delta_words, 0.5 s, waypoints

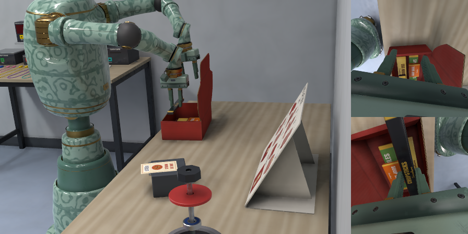R -35 561 1886, 0 100 1, -97 0 24, 25. L 31 496 2083, 11 99 -5, 88 -12 -45, 54. Base. Camera 686, -2 31 95, 100 7 0

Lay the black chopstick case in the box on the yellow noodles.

R right 10 down 6 away 29 tipaway 0 close 3 L right 0 B500500500
